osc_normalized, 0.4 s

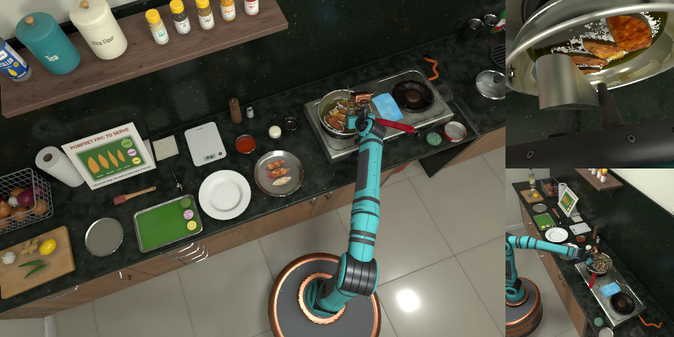R 765 -301 212, 78 -8 -62, 11 99 0, 22. Base. Camera 76 264 1498, 39 -5 -92, -25 -97 -6

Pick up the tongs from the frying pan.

[-0.129, 0.021, 0.371, -0.005, 0.064, 0.043, 0.61, 0.000, 0.000, 0.000]
